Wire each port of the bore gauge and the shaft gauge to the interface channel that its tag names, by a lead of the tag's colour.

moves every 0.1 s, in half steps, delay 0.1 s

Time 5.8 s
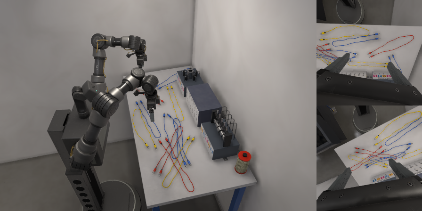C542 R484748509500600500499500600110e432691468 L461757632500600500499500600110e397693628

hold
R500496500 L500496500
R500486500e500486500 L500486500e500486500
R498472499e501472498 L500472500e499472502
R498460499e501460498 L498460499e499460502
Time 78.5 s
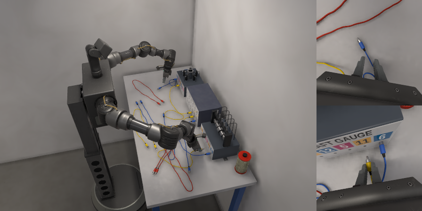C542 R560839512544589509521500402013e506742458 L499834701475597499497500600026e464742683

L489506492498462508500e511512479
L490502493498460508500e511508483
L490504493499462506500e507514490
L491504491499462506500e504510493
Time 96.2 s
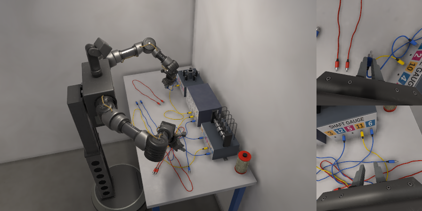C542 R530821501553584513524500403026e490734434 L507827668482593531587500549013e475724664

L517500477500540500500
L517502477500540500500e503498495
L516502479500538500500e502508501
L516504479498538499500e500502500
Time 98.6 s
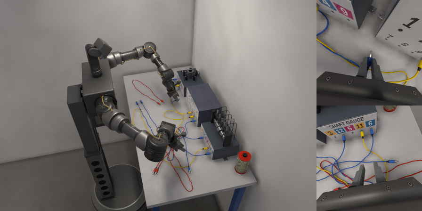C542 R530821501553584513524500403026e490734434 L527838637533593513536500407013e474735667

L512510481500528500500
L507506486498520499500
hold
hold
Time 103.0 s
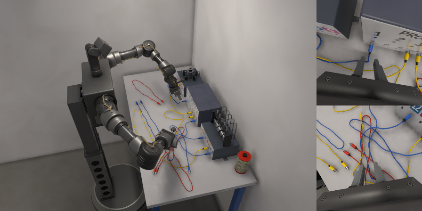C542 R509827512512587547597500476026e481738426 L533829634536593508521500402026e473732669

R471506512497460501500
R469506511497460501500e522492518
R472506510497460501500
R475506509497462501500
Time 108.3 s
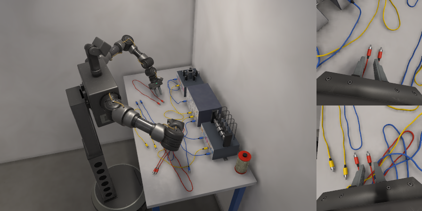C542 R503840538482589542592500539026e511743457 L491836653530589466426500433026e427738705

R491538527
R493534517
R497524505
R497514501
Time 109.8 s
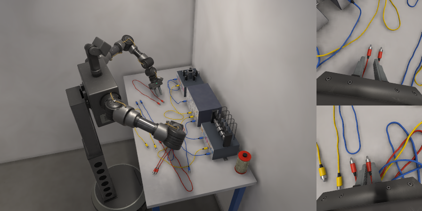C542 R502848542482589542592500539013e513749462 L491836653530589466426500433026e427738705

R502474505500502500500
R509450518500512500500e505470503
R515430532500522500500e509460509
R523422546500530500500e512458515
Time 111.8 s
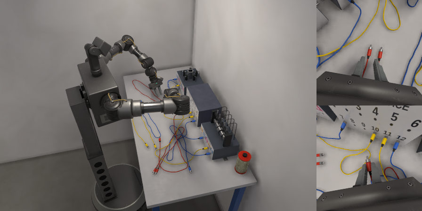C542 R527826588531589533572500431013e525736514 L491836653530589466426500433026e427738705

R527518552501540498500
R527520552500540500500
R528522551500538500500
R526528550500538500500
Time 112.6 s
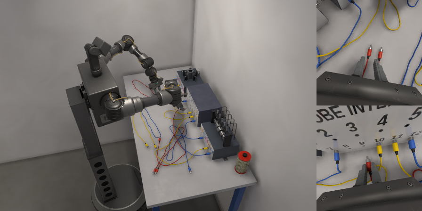C542 R538838610544589510523500403013e513748550 L491836653530589466426500433026e427738705

R503506504500504500500
R501500498
hold
hold
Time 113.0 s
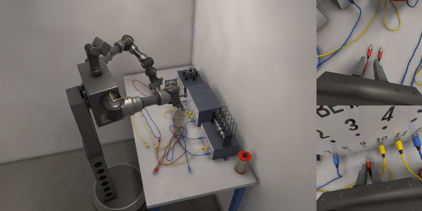C542 R538839611545589509520500402013e513749551 L491836653530589466426500433026e427738705

R521498507501498498500
R541498512502498496500
R540498510
R525500504
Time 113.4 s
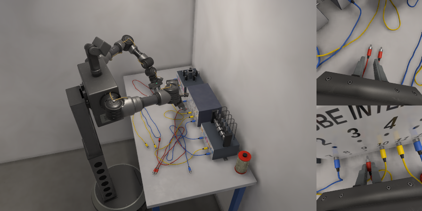C542 R544839612546588510521500402013e512749551 L491836653530589466426500433026e427738705

R521500504501500498500
R525500504499500497500
R537500506500500496500
R547502509
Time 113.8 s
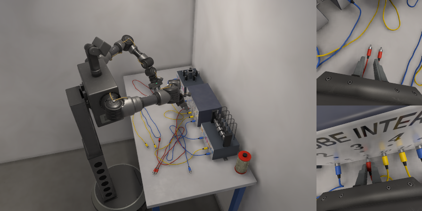C542 R547839613545589509522499402013e511750553 L491836653530589466426500433026e427738705

R547502509
R539500507
R517500502
R500500500502502496500
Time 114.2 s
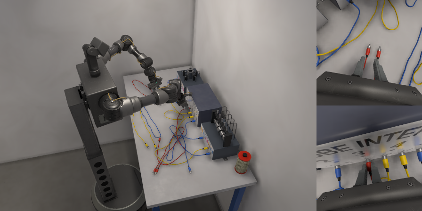C542 R548839613545589509522499402013e511750553 L490836653531589466426501433026e427738705

R496500498
R496498498
hold
hold
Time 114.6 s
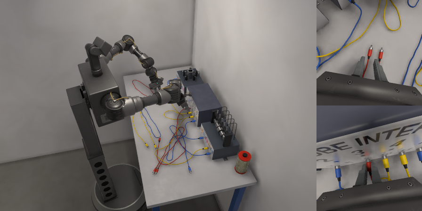C542 R548839613546588510521500402013e512749552 L491836653530589466426500433026e427738705

R498498499500500500513 L504508493
R496498500 L512518486
R492488498e503486499 L519530476500502500500
R489478494e506474497 L524536472
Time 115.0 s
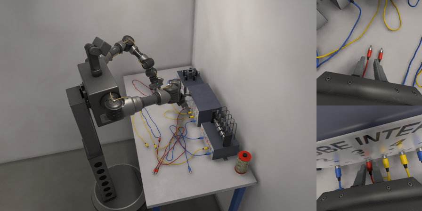C542 R547839613546588510521500402026e512749552 L493839652530589466425500433026e431741703

R481466488e513470484 L519538476
R474458475500498500500 L511534488
R475462449500496500500 L505524496
R483474421501494498500 L499514497500500500474
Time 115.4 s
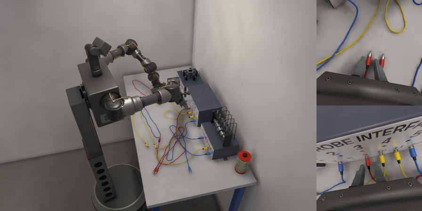C542 R543831610546588510522500402026e516742546 L496846648530589466425500434026e435746699

R489482400501494498500
R495486389501494498500 L501500498
R494490386499492497500 L503488499
R496490387500492496500 L503474504501498498500
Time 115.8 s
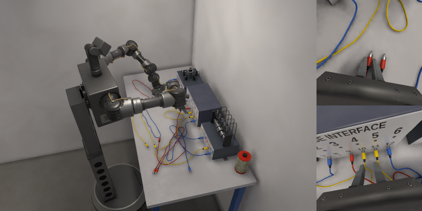C542 R541828589547587513527500404026e523739524 L496847647530589466425500434013e435746699

R494488391502492496500e514480388 L504450513501492498500
R493488388501492498500e508482380 L509430525500486500500
R492488390499492497500 L516422538500478500500
R496488387499492497500 L522424548500472500500
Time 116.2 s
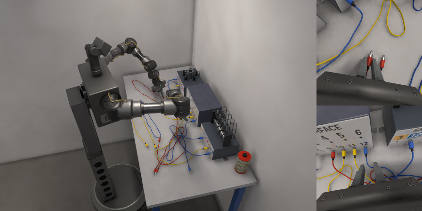C542 R540825566548586517532500405026e525736500 L498836651533589468430500429013e431738703

R495490389501492498500 L528444555500466500500
R495490389502492496500 L529466560500464500500
R496490392502492496500 L529484565500462500500e494490503
R495488398501494498500e443500367 L529494565500462500500e497494501
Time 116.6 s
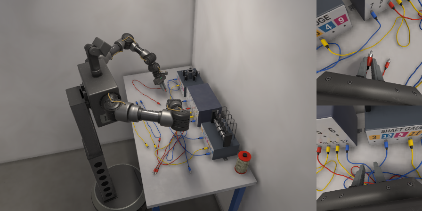C542 R539823545549585520537500407026e521736478 L503826661539589476446500416013e428734704

R497490419501496498500e449498394 L529502565500462500500
R496492446501496498500 L530504568500460500500
R498498474 L528514567500460500500
R501500494 L528518567500462500500
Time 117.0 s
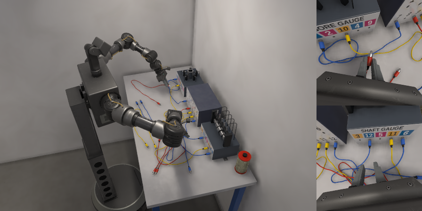C542 R538821527550584523541500409026e510736454 L510826676544589489476500403013e429734704

L530524568501462498500
L528528567501462498500
L526534563500462500500
L524538558500466500500
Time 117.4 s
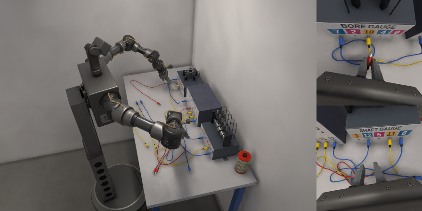C542 R538821527550584522541500409026e510737454 L515831689546589500500500400013e431738703

L519538546502472501500
L512530529503482499500
L506518514
hold
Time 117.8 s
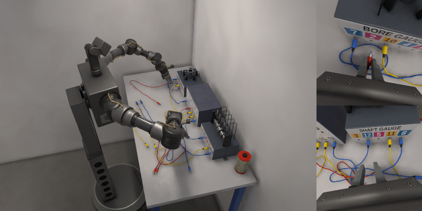C542 R538821527550584522541500409026e510736454 L519838699544589509520500402013e435745699

L498498499500500500500
L498498499
hold
L504500500
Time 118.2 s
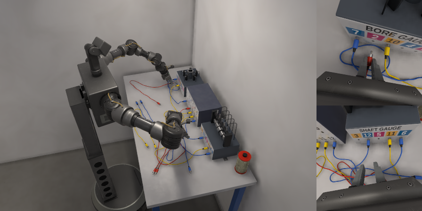C542 R538821527550584522541500409026e510736454 L519839699545589510521500402013e435745699

L522500505
L541500508499500497500
L539500507
L529500506
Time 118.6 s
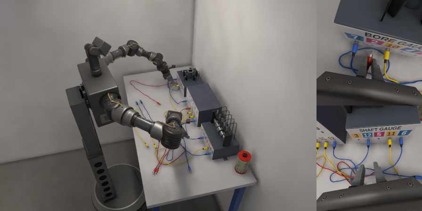C542 R538821527550584522541500409026e510736454 L525839700545589509521499402013e439747695

L522498505501500498500
L526498507502500496500
L538500509
L549500510
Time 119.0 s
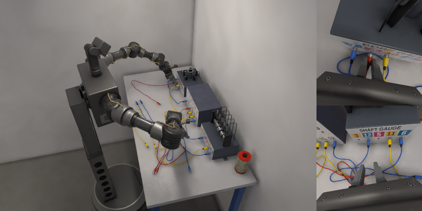C542 R537821527550584523541500409026e510736454 L528839701545589509521500402013e443748691

L549500510502498492500
R511506501 L541500508502498492500
L519500503501500494500
L501500498502500496500
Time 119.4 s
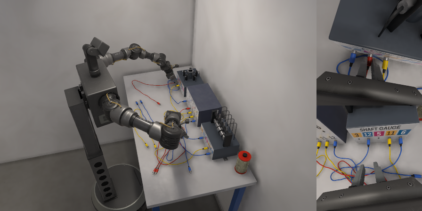C542 R537820527550584523541500409026e509736454 L529839702544589509521500402013e444749690

L499500497
R503502499 L499500497
R498500499 L499498497
hold
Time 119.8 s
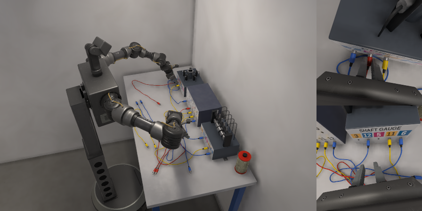C542 R538821527550584522541500409026e509737453 L529839702544589510521501402013e443748692

R501500503 L499498497
L503498499
L517500502499500497500
L533500506500500496500
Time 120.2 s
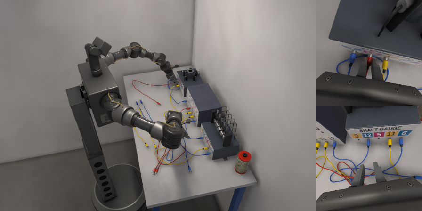C542 R538821527550584522541500409026e510736454 L529839702545589510521501402013e443748692

R501502498 L537500506501500494500
L538500509
hold
R512506504 L535500507
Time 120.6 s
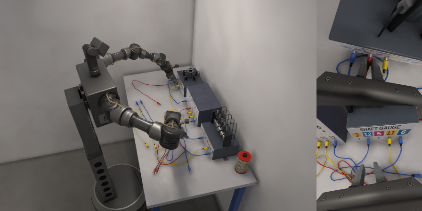C542 R536820527550584523541500409026e510737454 L529839702544589509521500402013e445749689

R511506501 L519500503501500494500
L501500498502500496500
R508504502 L499498497
R504500502 L498498499
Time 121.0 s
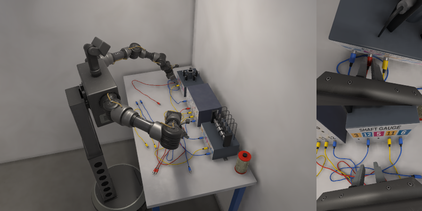C542 R538821527550584522541500409026e509737453 L529839702544589510521500402013e444748691

hold
hold
R499500502 L517500502501500494500
L533502506501500489500
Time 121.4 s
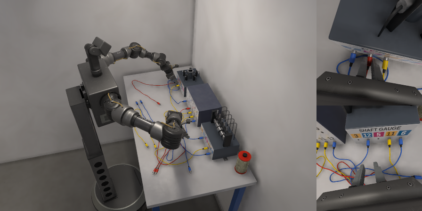C542 R538821527550584522541500409026e510736454 L529839702544589510521501402013e443748692

L538502509502500483500
R506504501 L540504510503500481500
L538502509504500488500
R512508502 L537500508501500498500
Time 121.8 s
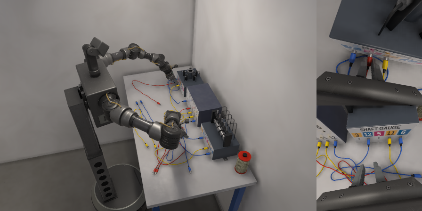C542 R536820527550583523541500409026e510737454 L529839702548587510521500402013e442750692

L519498503499500502500
L501498498501498503500
L498498499500500500500
R501500503 L498498499
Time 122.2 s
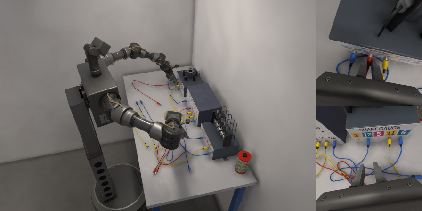C542 R538821527550584522541500409026e509737453 L529839702544589511521501402013e443748692

R497498501
hold
R502500501 L498500499500500500510
L498500499500500500507
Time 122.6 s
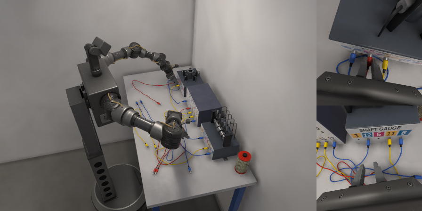C542 R538821527550584522541500409026e510737454 L529839702545589510521500402013e443748692

hold
hold
hold
R498500499 L503500499
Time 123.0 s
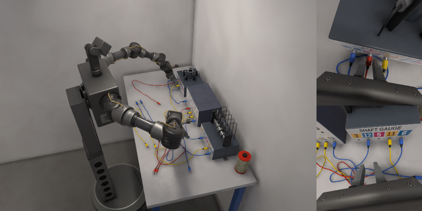C542 R538821527550584522541500409026e510737454 L529839701545589510521500402020e442748692

L503500499500500500480
hold
R501500498
hold
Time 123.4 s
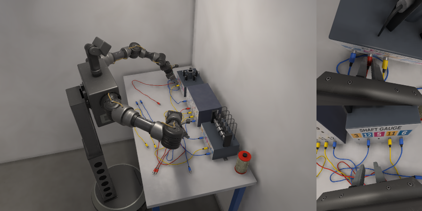C542 R538821527550584522541500409026e510737454 L529839701545589510521500402013e442748692

hold
hold
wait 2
L517498502
L533498506501500498500
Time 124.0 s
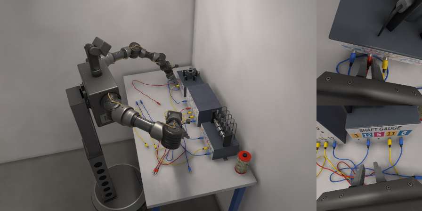C542 R538821527550584522541500409026e510737454 L529839701544589509521500402013e443748691

L537502506503500490500
L538504509503498481500
R512506504 L541502508503500486500
L537500506501500494500
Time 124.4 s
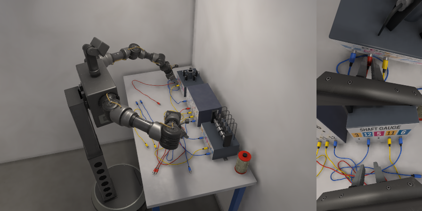C542 R537820527550583523541500409026e510737454 L529839701547588510521500402013e443750690

R510506503 L520498501501500498500
L503498499501498498500e490486515
L499498497499500497500e490486515
R504502502 L499498497
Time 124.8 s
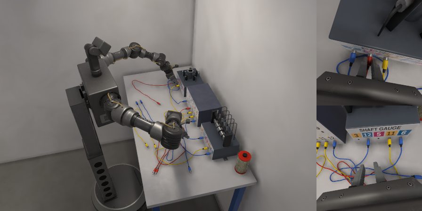C542 R538821527550584522541500409026e509737453 L529839701545589510521501402013e443747693

hold
hold
R500500500 L517500502501500494500
R500500500 L533502506501500489500
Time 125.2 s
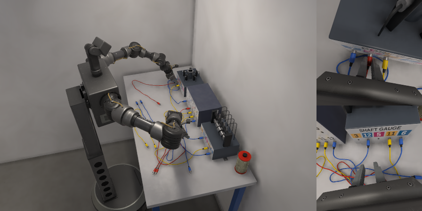C542 R538821527550584522541500409026e510737454 L529839701546588510521500402013e443747692

L538502509503500486500
L541504508505500482500
R512506504 L541502508502500488500
R512506504 L535500507499500497500
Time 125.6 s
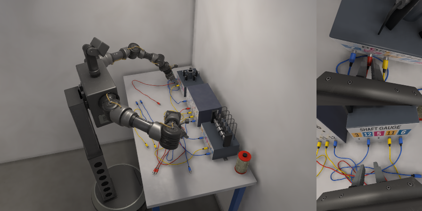C542 R537820527550583523541500409026e510737454 L529839702549587510520500402013e442749692

R511506501 L519498503499498502500
L501498498501498503500
L499498497
R501500503 L499498497
